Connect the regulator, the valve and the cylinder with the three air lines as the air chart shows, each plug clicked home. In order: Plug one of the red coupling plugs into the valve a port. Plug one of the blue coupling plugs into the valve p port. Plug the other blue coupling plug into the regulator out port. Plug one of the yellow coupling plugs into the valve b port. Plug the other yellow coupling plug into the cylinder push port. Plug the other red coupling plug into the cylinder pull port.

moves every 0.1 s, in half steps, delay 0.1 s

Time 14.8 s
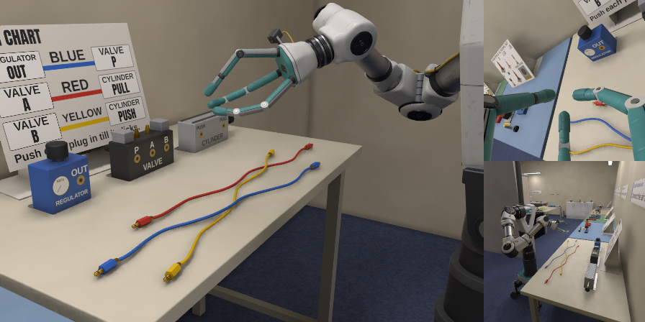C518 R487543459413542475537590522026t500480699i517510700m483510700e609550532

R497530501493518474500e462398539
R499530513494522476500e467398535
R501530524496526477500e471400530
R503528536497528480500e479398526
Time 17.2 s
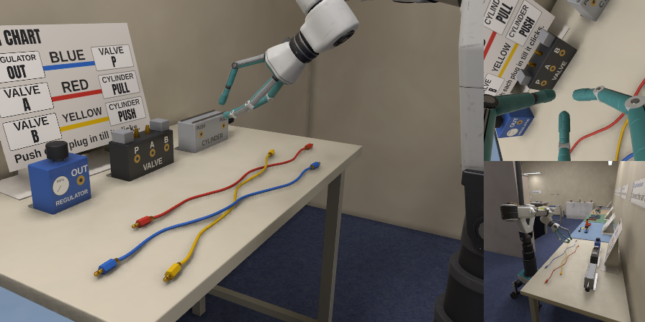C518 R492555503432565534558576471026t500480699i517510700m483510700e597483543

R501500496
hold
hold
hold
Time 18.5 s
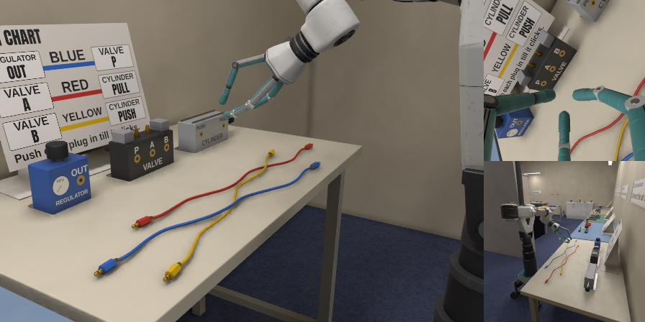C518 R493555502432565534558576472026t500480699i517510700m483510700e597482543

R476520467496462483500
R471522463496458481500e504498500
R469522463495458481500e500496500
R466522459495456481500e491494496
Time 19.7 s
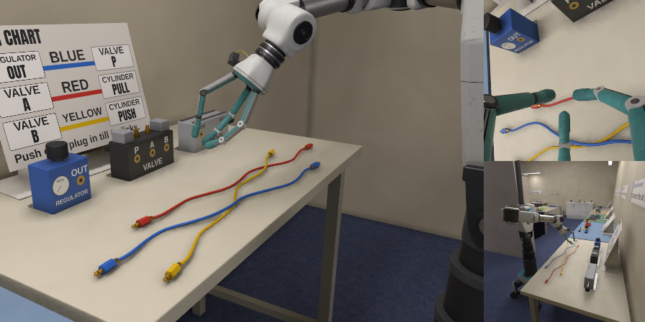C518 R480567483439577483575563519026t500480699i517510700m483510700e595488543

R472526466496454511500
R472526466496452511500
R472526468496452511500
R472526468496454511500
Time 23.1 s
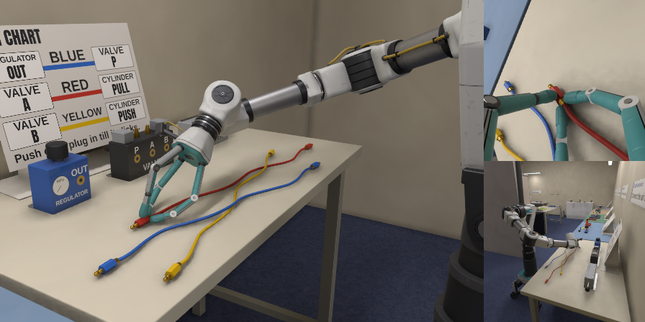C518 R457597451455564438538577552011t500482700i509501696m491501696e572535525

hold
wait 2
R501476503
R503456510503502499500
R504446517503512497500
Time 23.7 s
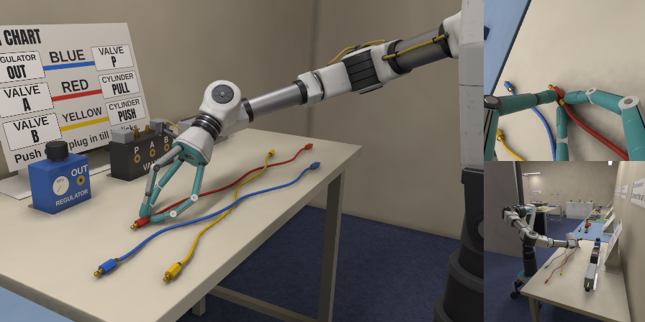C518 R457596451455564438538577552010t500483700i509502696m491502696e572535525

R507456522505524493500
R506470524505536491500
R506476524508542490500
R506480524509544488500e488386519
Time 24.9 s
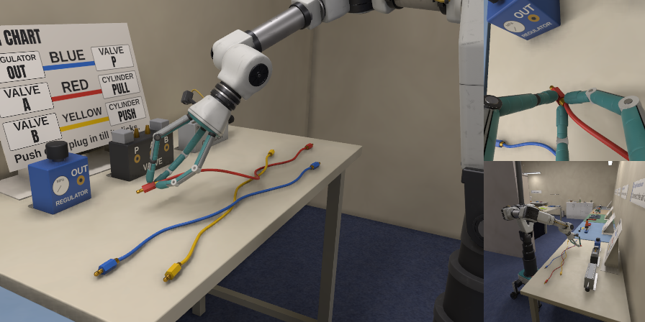C518 R458585469438576481573564524010t500484700i509502696m491502696e566487528

R506494541501548509500
R507494543502548511500
R507496543502548511500
R506496545502548511500
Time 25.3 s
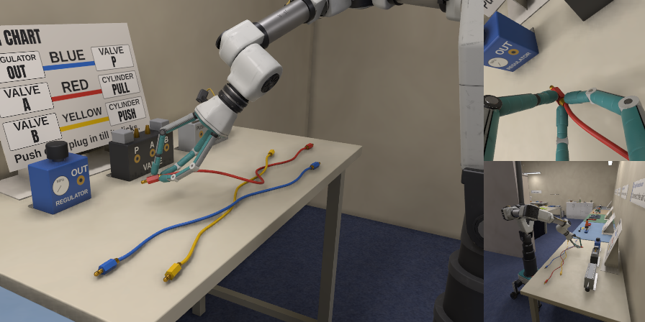C518 R459585477433574499574567504010t500484700i508502696m491502696e567487529

R504498545502548511500e496534500
R503498542501548513500e488532493
R503500542501546513500
R503502548501544513500
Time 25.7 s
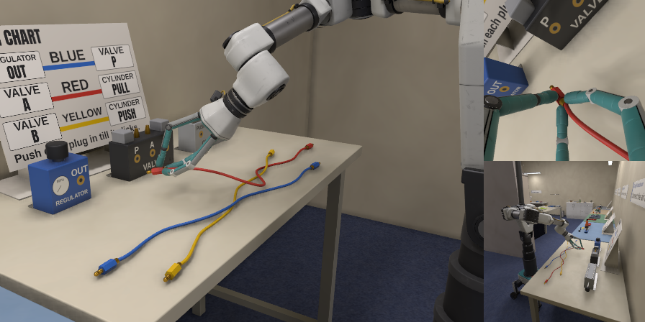C518 R460584486430569518568572485010t500484700i509502696m491502696e567493529

R503504559504540512500
R499506581504530512500
R498510600506520511500e530516522
R497510602506512511500e534510524
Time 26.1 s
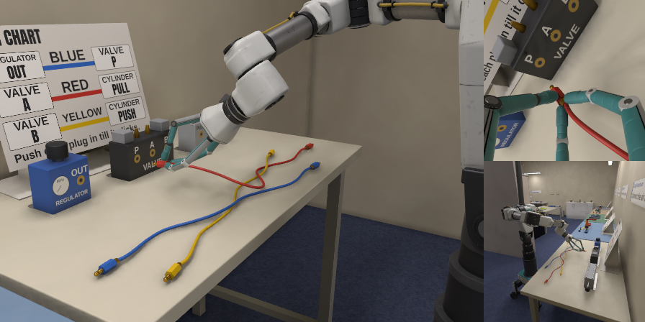C518 R460585500431563536556578471010t500484700i508502696m491502696e567498530

R499510585505508508500
R498504551
R500502523
hold
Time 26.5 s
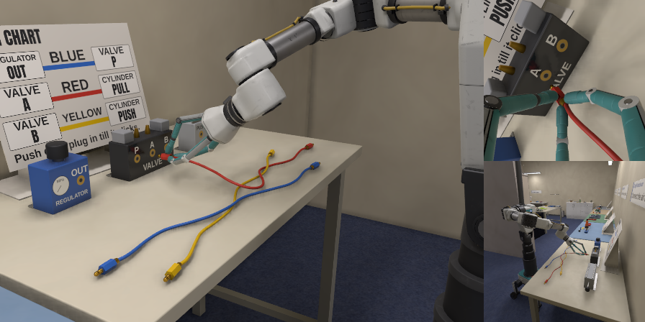C518 R459587513430559541551581470010t500484700i508502696m491502696e571499533

hold
hold
R492500503504498506500
R484502507508494514500
R479502511
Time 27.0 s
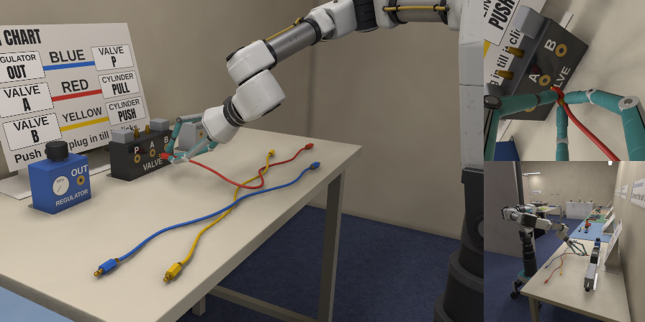C518 R459587514430559541550581470010t500484700i508502696m491502696e571499533

R478500513505496508500
R478494513
R479494509
R479492509
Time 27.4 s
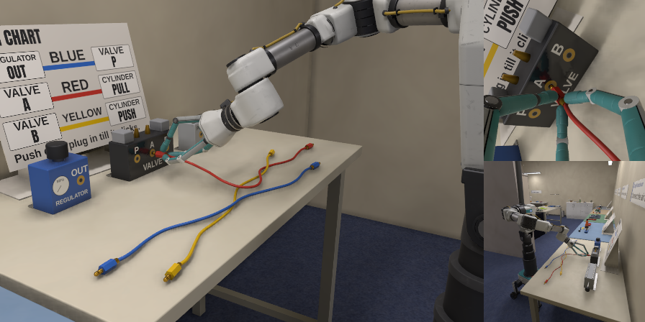C518 R455587517426553541547585474010t500484700i509502696m491502696e571502533

R479490511
R481492510
hold
R490494505i486494495m516494494
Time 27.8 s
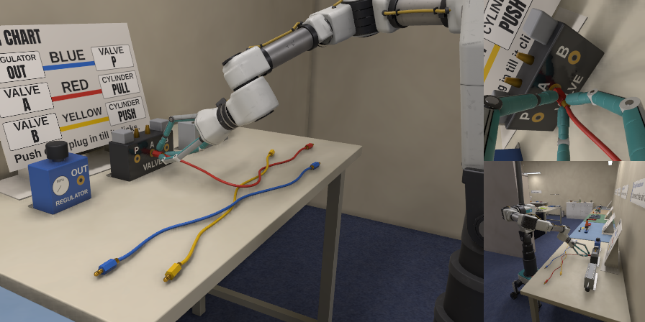C518 R453586518426553541547584474011t500484700i508505696m491505697e571502532

Ri486493495
hold
hold
R488494510e498494499
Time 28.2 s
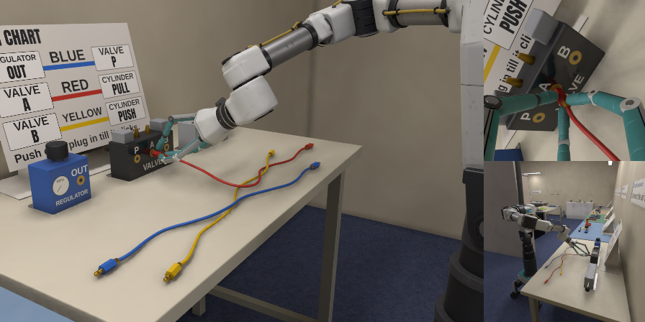C518 R453586518426554540547584474011t500484700i508505696m491505696e571502532

R483492515e493492495
R478490517
R474488518
R474488518
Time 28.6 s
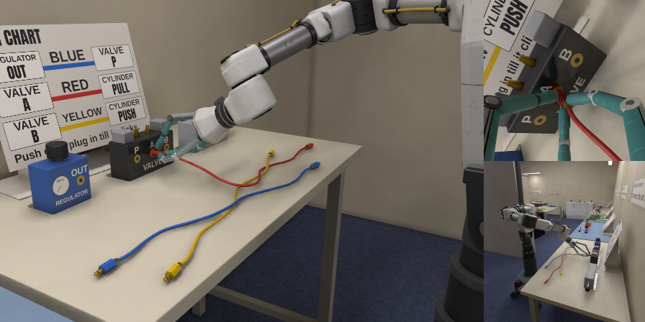C518 R451586519426554540547584474012t500484700i508505697m491506696e570501532

R475486516
R476488517
R480490514
R491498507
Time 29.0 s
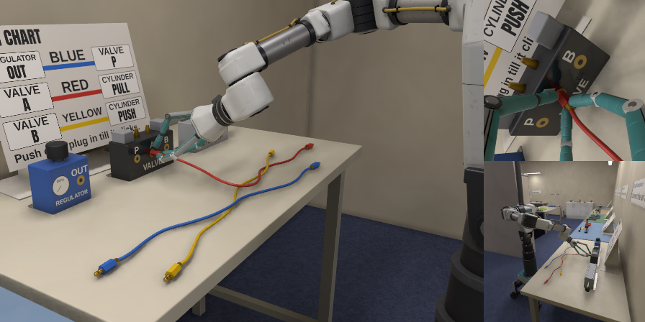C518 R451585519426554540548584474015t500484700i508509696m490509696e569500531

R502504501
R508506495
R509504493
R507500494i486494495m517494494
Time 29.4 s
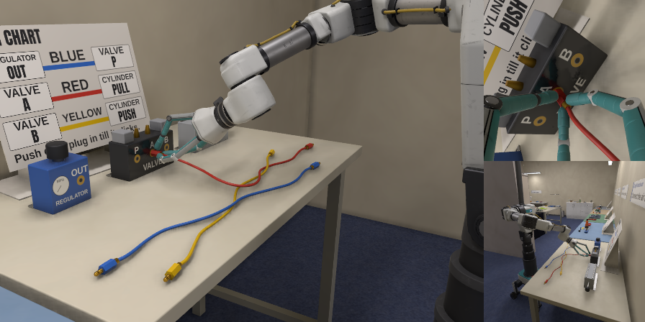C518 R452586519426554540547584474011t500484700i508504696m490504696e570501532

Ri486497495m516497495
hold
hold
Rt500496500i511509503m491508503
Ri513510504m490510504
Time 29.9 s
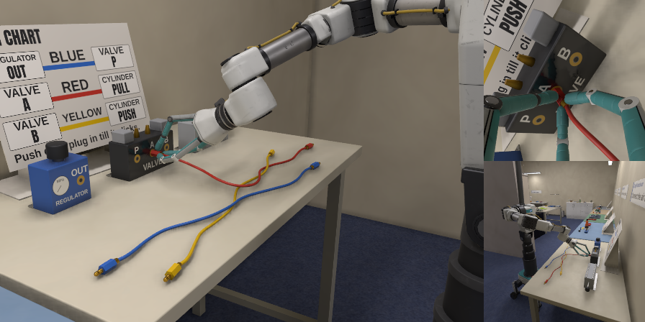C518 R452586518426553541546585474010t500484700i508503697m490503697e570502532

Ri514511504m489510504
R501498496i504502501m496502501
R509492493i498498499m501498499
R524482483i496497499e507488505
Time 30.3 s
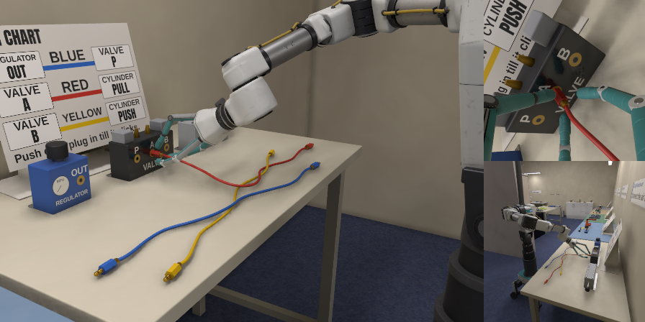C518 R452586518426553541546585474032t500480700i521513700m480512701e571502532

R543464476m502499499e522472515
R565446469m501499500e536462523
R577442472500506500500e540462524
R581452480498516499500e528476515
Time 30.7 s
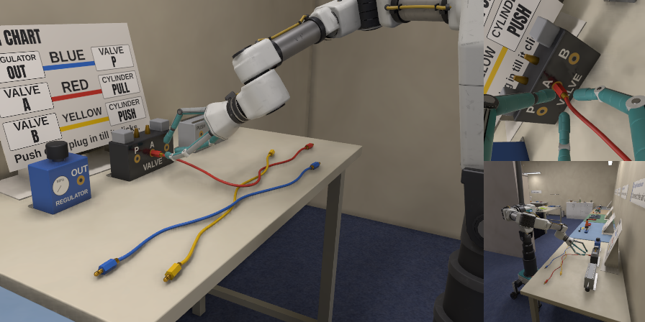C518 R460580515426553541546585474027t500480700i517510700m482510700e574498534

R569470488498528499500e504492501
R555484491496538499500e484506492
R543492493494544498500e467516481
R541494494494548498500e460518476
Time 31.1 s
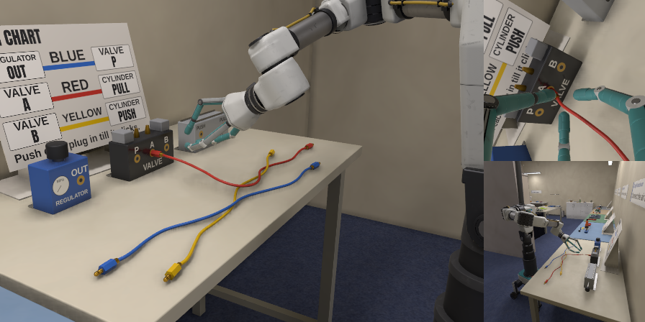C518 R473575514434554553541584464027t500480700i517510700m482510700e575496535

R543496495494548498500e459520473
R546494496496550499500e462516477
R552496499496550499500e463508475
R554496499496550499500e459486472
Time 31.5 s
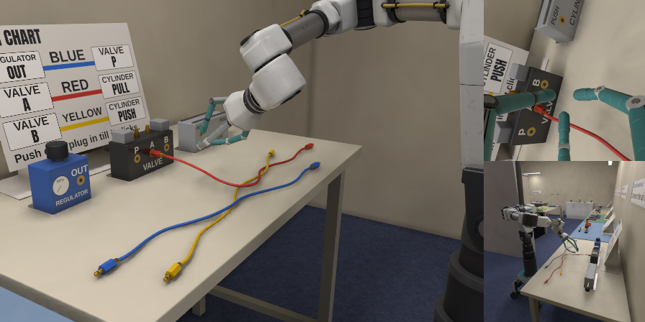C518 R480575514449557565531582453027t500480700i517510700m482510700e570498531

R556498500494548498500e460466470
R556496500494548498500e461454468
R557498503494548498500e464452467
R556496504494550498500e466452466
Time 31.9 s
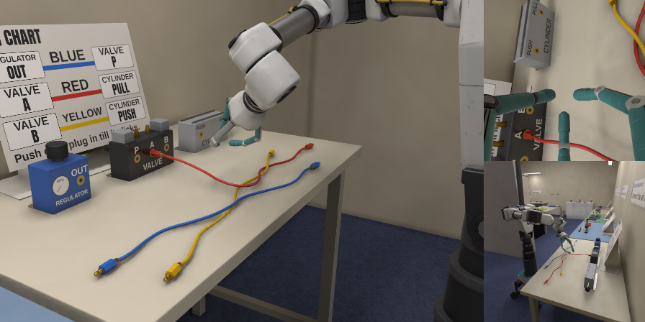C518 R491576515469559574517580443027t500480700i517510700m482510700e563495526

R556498504494550498500e473456470
R556496504494550498500e478470474
R556498504494548498500e486472482
R554498504494548498500e489480485
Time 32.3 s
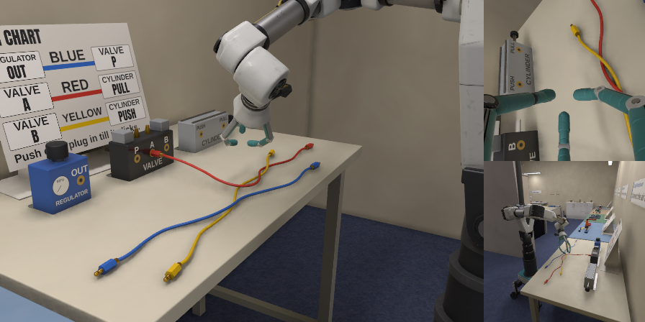C518 R502576517491562578501578438027t500480700i517510700m482510700e557487521

R552498505494548498500e491476486
R545498505494550498500e493490491
R541502505494550498500e494496493
R536502505494550498500e494498493
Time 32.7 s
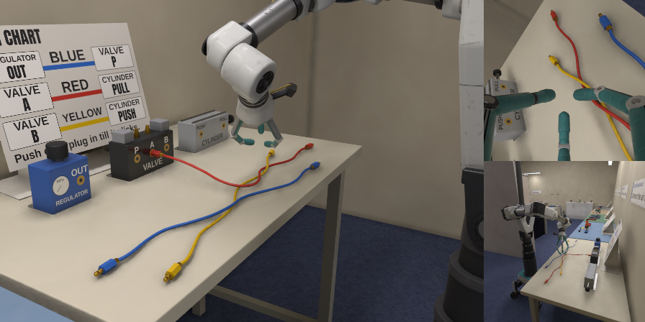C518 R512576518513564575484576437027t500480700i517510700m482510700e556483518

R538504506494548498500
R545506506496544500500
R563518509496540500500
R585534513496536499500
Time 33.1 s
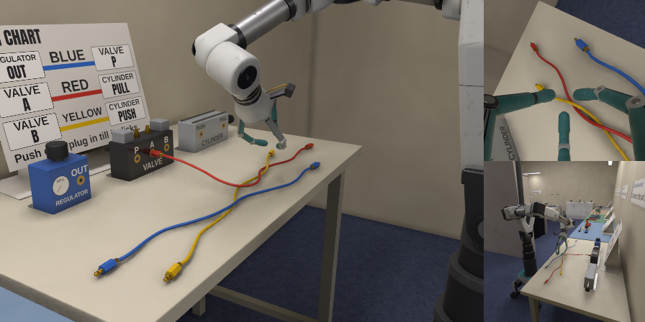C518 R520577519533567567468575442027t500480700i517510700m482510700e555484518

R594546512496532499500
R586550510496528499500e539534538
R560540506498522499500e527526525
R532524501
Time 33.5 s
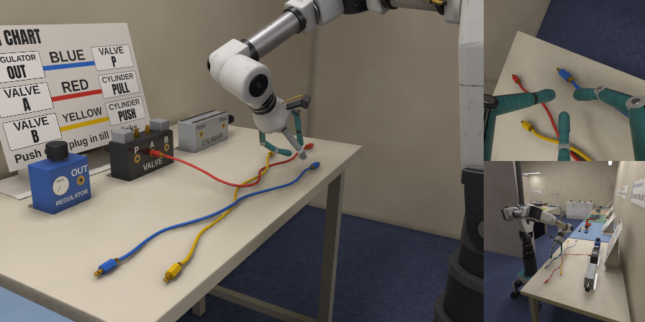C518 R535585521545568558458573447027t500480700i517510700m482510700e562489525

hold
R503500497
hold
hold
R513508511500498500500t500503500i497498500m503499500
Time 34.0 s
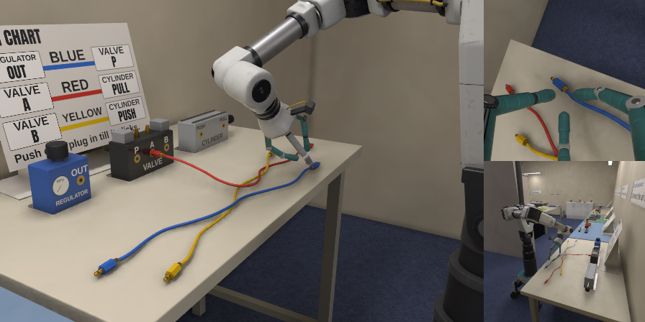C518 R538587521547568556456574448027t500480700i517510700m482510700e563491526

R525520525500494500500t500505498i495497498m506497498
R538532536500492500500t500513496i484491494m516491494
R540536537500492500500t500502499i497498499m503498499
R530536529500494500500t500506499i492495498m508495498
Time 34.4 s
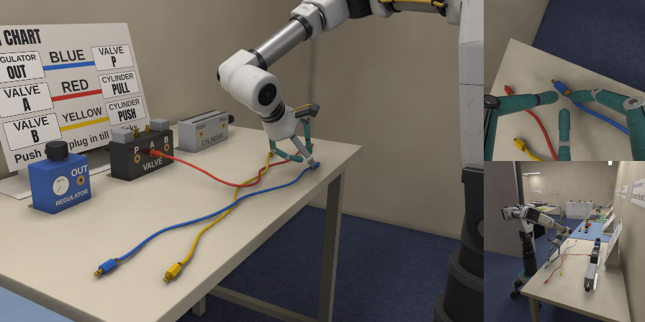C518 R541590524546568557457574447011t500487697i510506697m490506697e566492529

R519534518t500493503i508505504m492505504
R508522507t500495502
Ri508505503m492506503
hold
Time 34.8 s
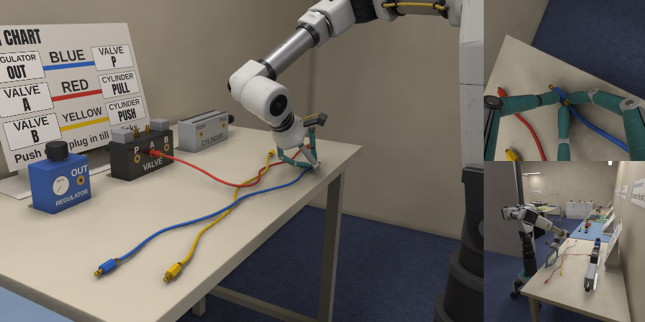C518 R545596529545568558459573446016t500485699i512507699m488507699e569494531

hold
Ri488493497m512494497
Ri480489491m520489491
hold
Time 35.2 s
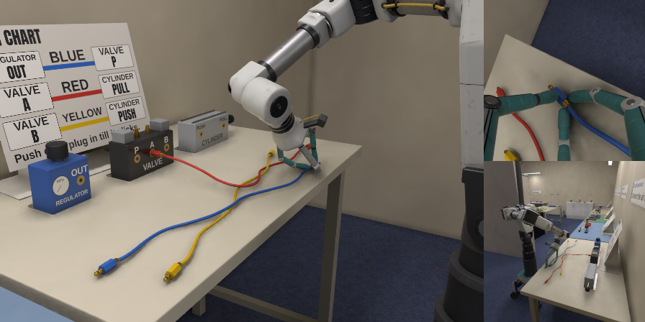C518 R545596529544568558459573446014t500484699i511506699m489506699e569494531

R501498498i484496493m516495493
Rt500502500i484500495m516499495
hold
hold
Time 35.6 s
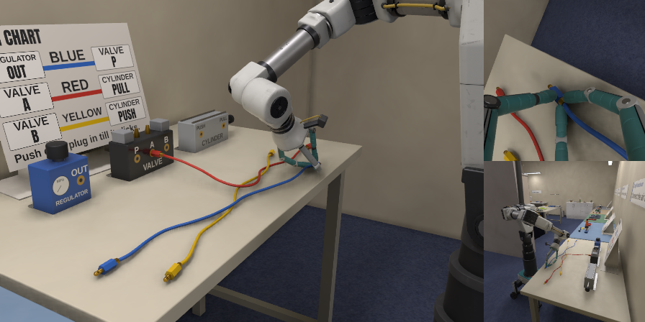C518 R545596529545568558459573446011t500482700i508500697m491501697e569495531

Rm516498494
Rt500500499
hold
hold
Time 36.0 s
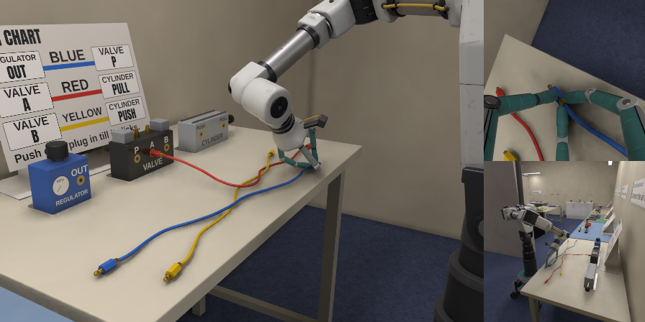C518 R545596529545568558459574446010t500483699i508501697m491502698e569495531

hold
R493474497
R482454495500498500500
R471446491500488500500
R466456489502474501500
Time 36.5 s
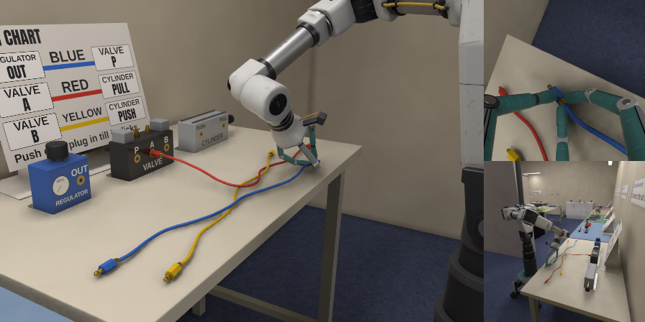C518 R543592529544568559459573446010t500483699i508501697m491502698e569491531

R465470486502462501500
R462478488504454501500
R463482486504452500500
R458486486504450500500e483470483
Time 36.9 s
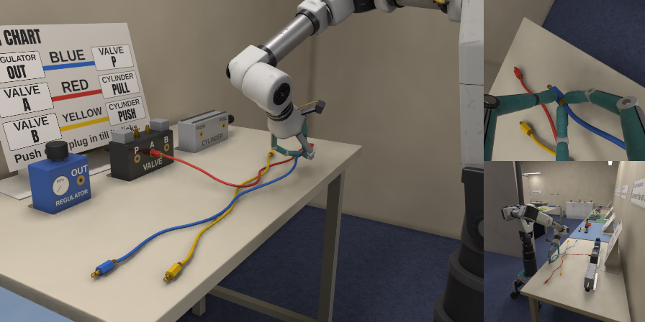C518 R537588528530567567471574439010t500483699i508501697m491502698e567486528

R454486487503450499500e487468484
R449486487502450501500e491466486
R445486487502450501500
R444488485504450501500
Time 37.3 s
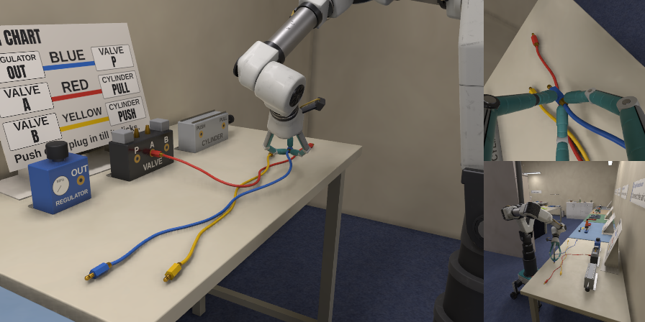C518 R529586527513566574487575435010t500483699i508501697m491502698e565482526

R441488486504450501500
R443488487504450501500
R442488489502450501500
R442490489502450501500
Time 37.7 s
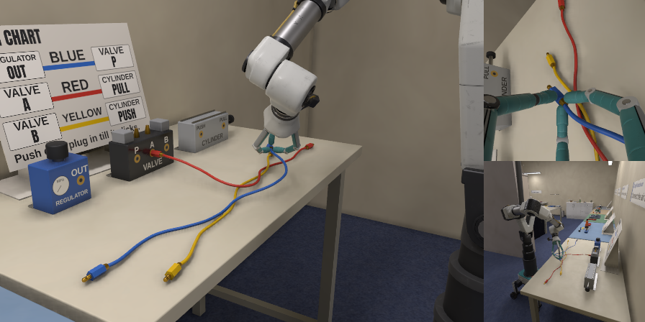C518 R516584525488565575508576436010t500483699i508501697m491502698e564477524

R440490488502450501500e511474500
R439490487504450501500e511474500
R438490489504450501500e513474501
R438492489504450501500
